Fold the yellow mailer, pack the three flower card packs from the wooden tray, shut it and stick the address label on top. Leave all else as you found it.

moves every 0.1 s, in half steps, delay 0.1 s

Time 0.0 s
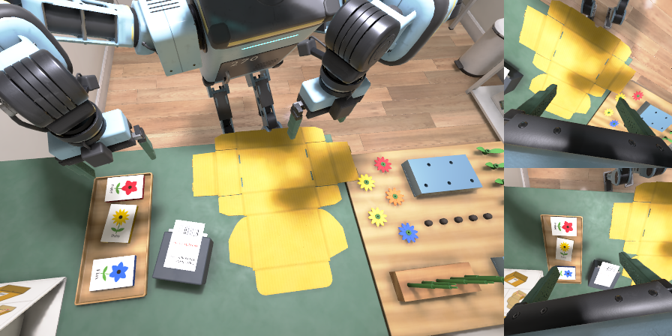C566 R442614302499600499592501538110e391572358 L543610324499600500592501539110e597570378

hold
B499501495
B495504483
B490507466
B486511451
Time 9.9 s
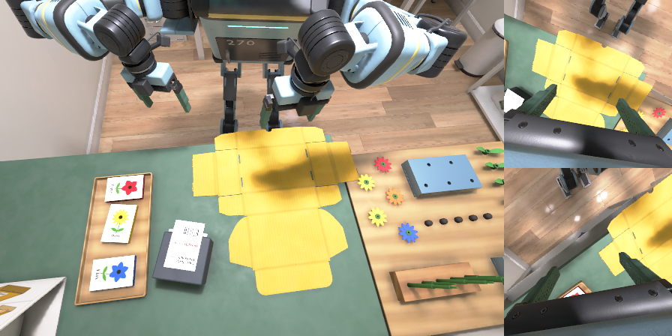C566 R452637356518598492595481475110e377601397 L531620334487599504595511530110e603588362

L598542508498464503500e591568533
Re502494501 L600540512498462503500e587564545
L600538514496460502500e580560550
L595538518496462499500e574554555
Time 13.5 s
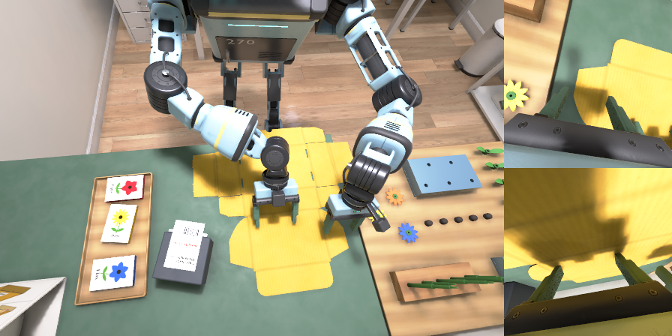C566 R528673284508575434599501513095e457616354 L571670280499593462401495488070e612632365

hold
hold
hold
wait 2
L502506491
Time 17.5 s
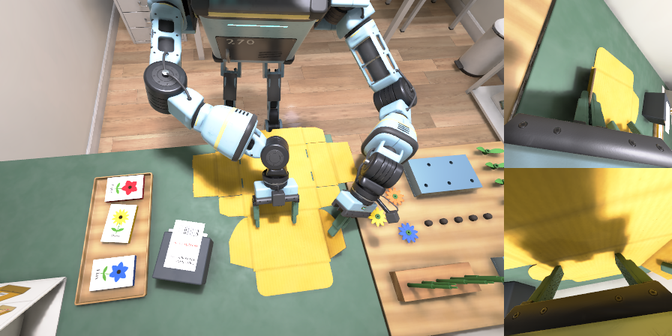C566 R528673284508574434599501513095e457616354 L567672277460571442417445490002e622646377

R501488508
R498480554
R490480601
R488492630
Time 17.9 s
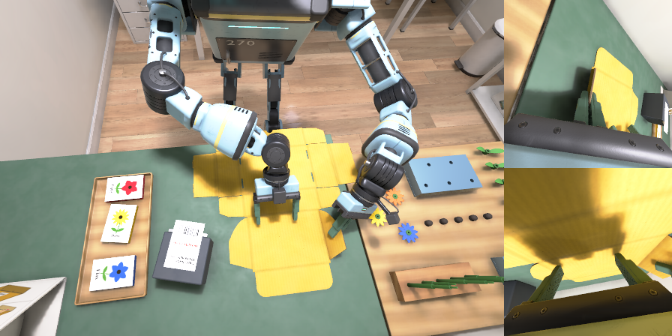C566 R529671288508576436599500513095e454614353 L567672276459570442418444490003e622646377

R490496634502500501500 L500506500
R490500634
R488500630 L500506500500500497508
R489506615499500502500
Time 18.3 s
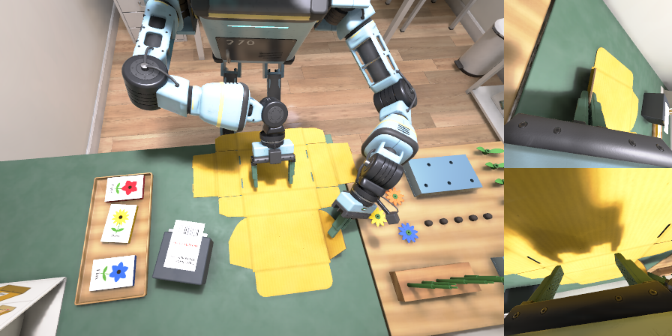C566 R527670316509576436599500514095e447611353 L566672276460571442417445490003e622646377

R490514591
R496532555
R499542517 L500498503497502498500
R499532502 L498456516478512498500
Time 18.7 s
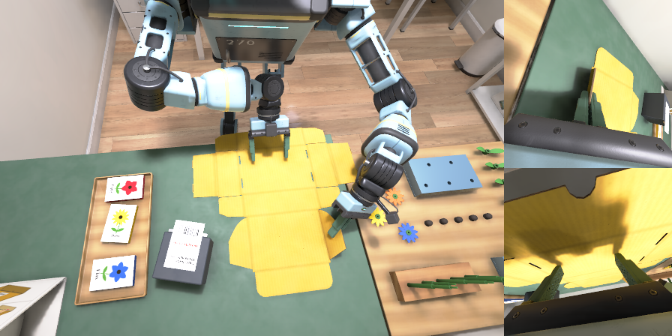C566 R526673336509576435599500514095e448613353 L566672276460571442417445490003e622646377

L496412535460526497500
L493394558449536494500
L492398575449538491500
L489416585450538489500e569478568
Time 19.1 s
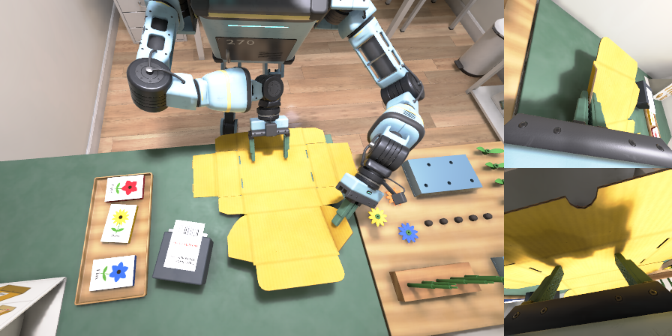C566 R526674336509575434599500514095e448614353 L566657283452555432416448517003e631645385

L489436590452540490500
R500528500507500501500 L489456590453540489500
L487470591454540484500
L488484587458540480500
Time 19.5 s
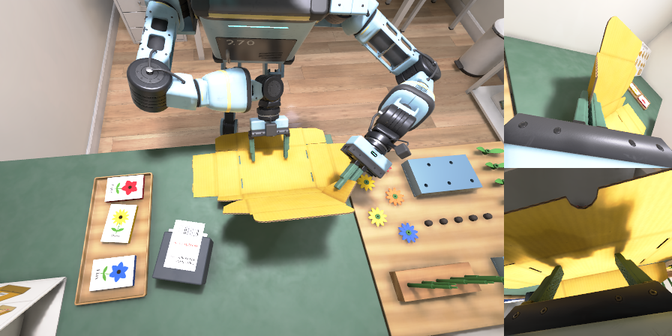C566 R526674336509575434599500514095e448614353 L565643302436533430423469555003e645641400

L489494580463540476500
L490502571466540471500
L490508565467542467500
L489516560467542464500
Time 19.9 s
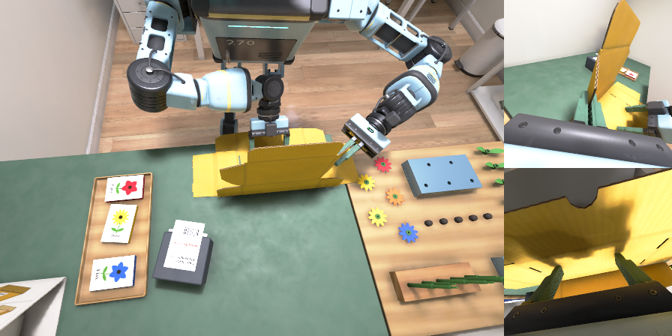C566 R526674336509575434599500514095e448614353 L564641318424526440439502579003e652635412

L490520555467540461508
R498528499 L490520548468542460500
L491520541471542460500
L490522535471540460500
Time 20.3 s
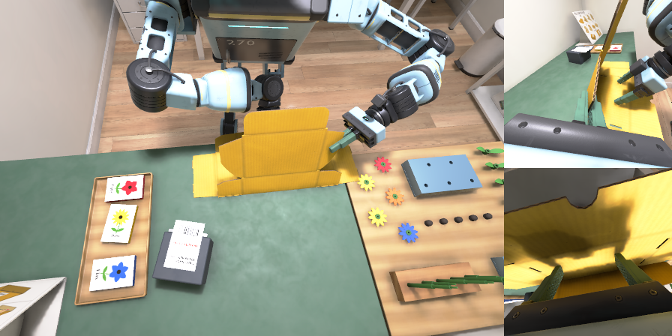C566 R526674336509575434599500515095e448614353 L563644330418534454467538587004e654634417

L490526535469538458500
L491526531469532458500
L492524524475526460500
L496506502497510475500
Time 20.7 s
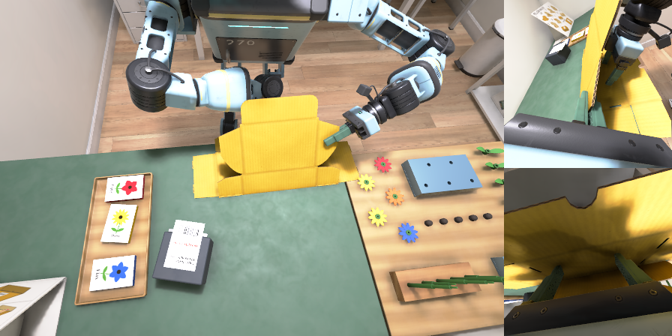C566 R526674337510575435599500515095e448613353 L562649337420548465504563577003e654634416

L500488477522496492500
L506474446544484499500
L509466426558476500500
L511470415566474500500
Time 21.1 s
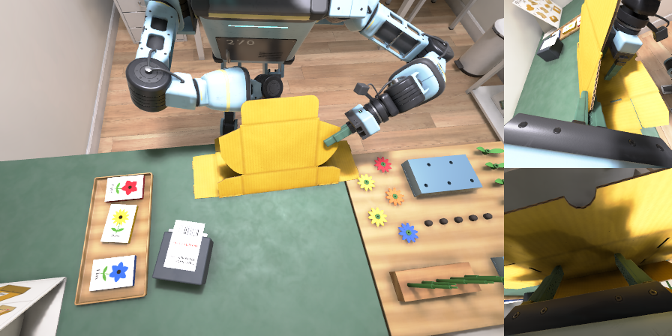C566 R526674337510575435599500516095e448614353 L562646334425559471510554583003e650635407

L510478412567476501500
L512488413567478501500
L511496415566480500513
L515502425558484500500
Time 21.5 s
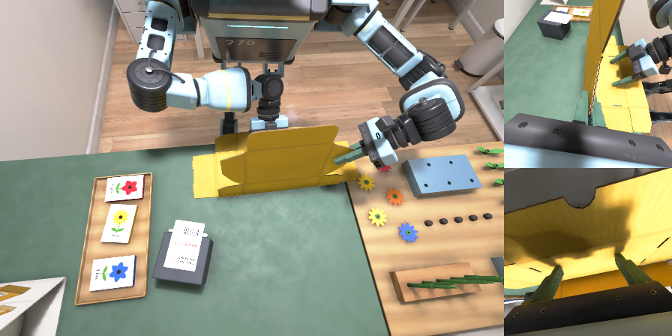C566 R526674336509575434599500514095e448614353 L564641317426567491496509599003e637634385

L520508435550490501500
R497524498 L533514447542492502510
R497518498 L559510470528494504500
R496510499507500501500 L572508495510500500508
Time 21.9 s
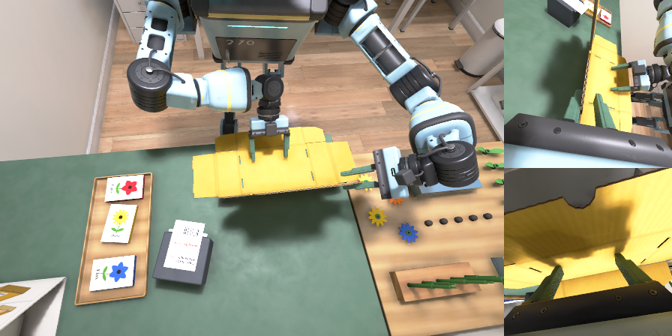C566 R526674336509575434599500514095e448614353 L568642304425566510489473596026e623628371

R488510499512500501500 L539508528485512491500
R480510500517500501500 L495508549464524477500
R473512502520500503500 L473508560453530469508
R469512504523500503500 L468506564450534466500
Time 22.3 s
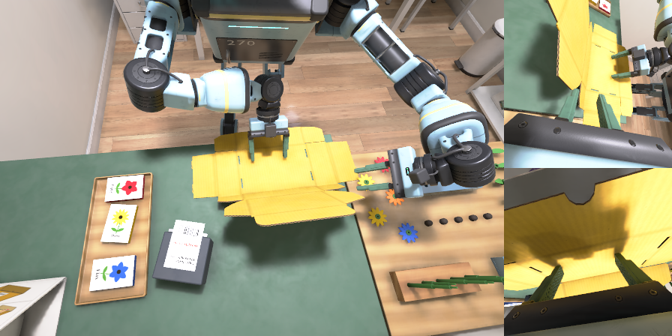C566 R525674336509579439599500514094e446613353 L576643308431571510495481598034e629628375

R469512504523502503500 L467508565447536464508
R469512504523502503500 L461514561444540462500e533492533
R469510504523500503500 L452522556445546463506
R478510503516500502500 L441534543464560465500
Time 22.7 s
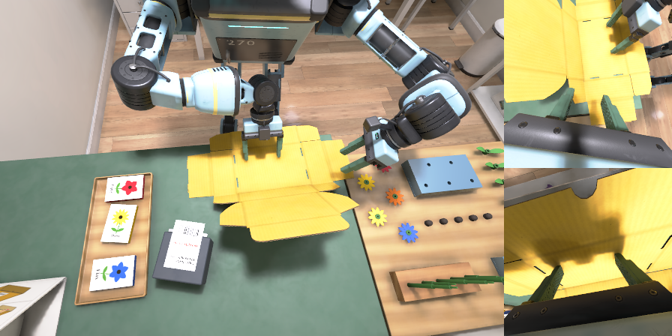C566 R519674337507587452599500514095e440612354 L569645322453588493522519596050e637628383

R490504500 L434548533485572463506
R494484498 L430556519495576464500
R491464505504502498497 L426562511495576464504
R475458542514504495496 L429564506491572463500
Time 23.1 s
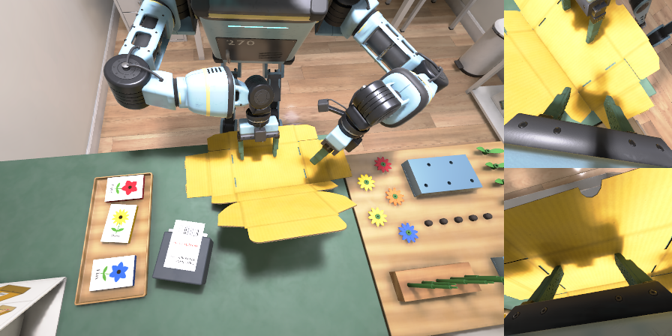C566 R516673338506591458599500514095e437611354 L556654329473596495570523568062e629629375

R457468578523506493497 L433564501483566464500
R446476600530508490500 L441566495473554466500
R445488607530508490497 L451564492470544474500
R457514608519508492500e455516513 L469554494479528484500
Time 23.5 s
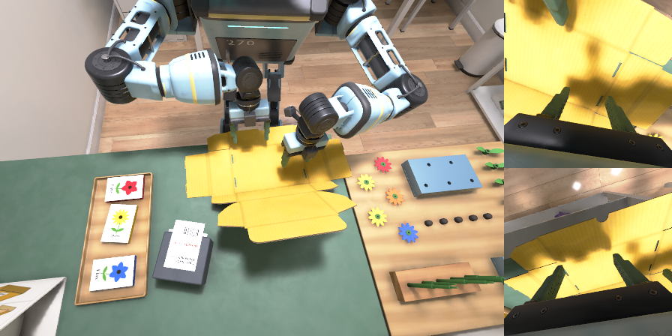C566 R509666352509595471599493510089e427609356 L542668330497599490597506525066e613631365

R474534596508506493497e485522506 L485544496491512493500
R489526557 L497542498
R495510519501500498497 L500540500
L501544498
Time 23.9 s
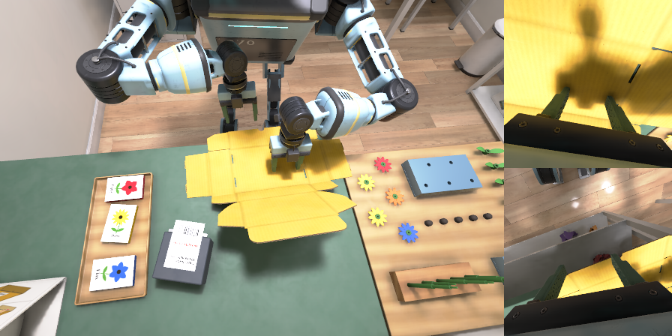C566 R503670371513597478599487505083e422613358 L537676329503598479599500512066e609633364

R501502496502500501497
R502502494
R502502494500500500497
R499502494
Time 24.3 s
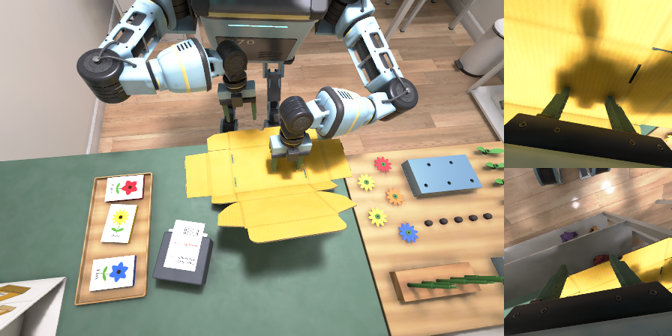C566 R503670371513597479599488505077e422613358 L537676329503598478599500512066e609633364

R498500496501500498497
hold
R501502496502500501497
hold
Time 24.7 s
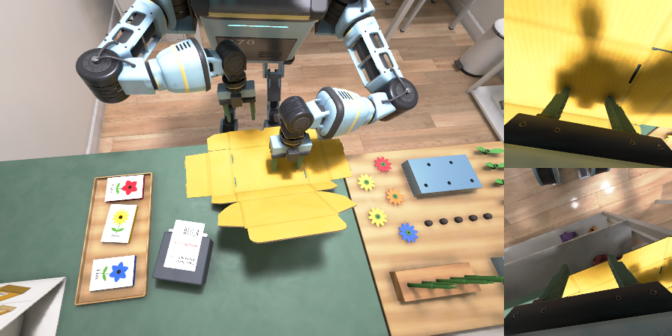C566 R502670371514597479599487505071e421613358 L537676329503598478599500512066e609633364

R501502496500500500497
hold
R499502494500500500497
hold
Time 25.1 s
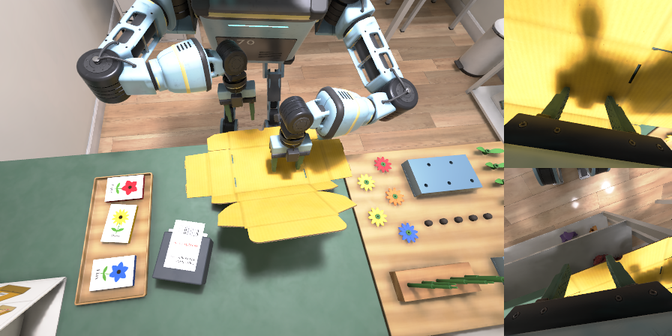C566 R502670371513597479599487505065e422613358 L537676329503598478599500512066e609633364

R499502494500500500497
R501502493
R500504490503500500497
hold
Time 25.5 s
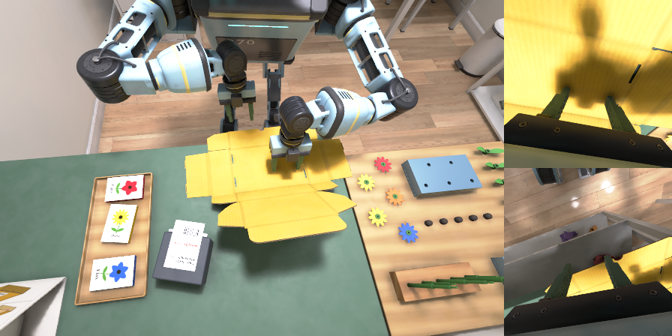C566 R502670371513597478599487505059e422613358 L537676329503598478599500512066e609633364

R499502494500500500497
hold
R499502494500500500497
hold
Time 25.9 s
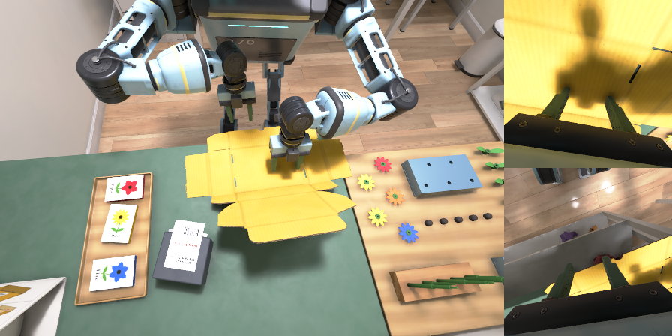C566 R502670370513597479599487505053e421613358 L537676329503598478599500512066e609633364

R501502496502500501497
hold
R501502496500500500497
R499502494
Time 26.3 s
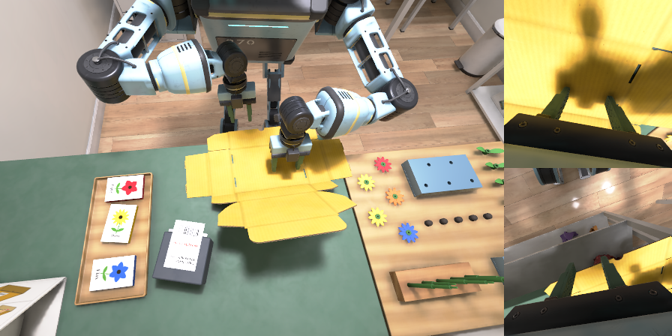C566 R502670370513597479599488505047e422613358 L537676329503598478599500512066e609633364

R499502494501500498497
hold
R501502496500500500497
hold
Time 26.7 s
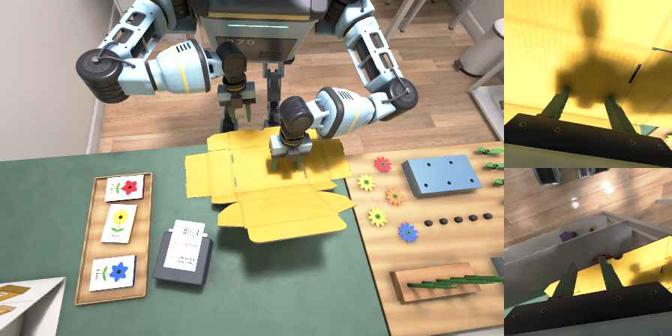C566 R502670370514597479599487505041e421613358 L537676329503598478599500512066e609633364

R500502497502500501497
hold
R499502494500500500497
hold
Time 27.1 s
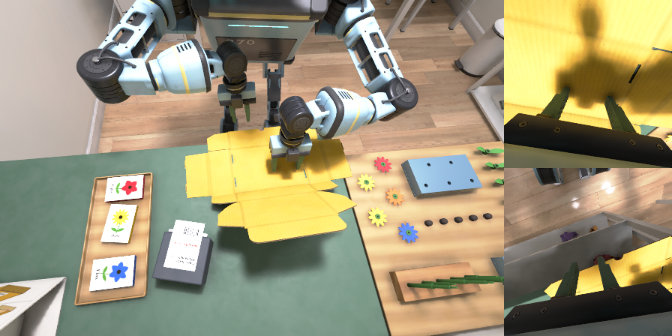C566 R502670370513597479599488505035e422613358 L537676329503598478599500512066e609633364

R499502494500500500497
hold
R501502496501500498497
hold
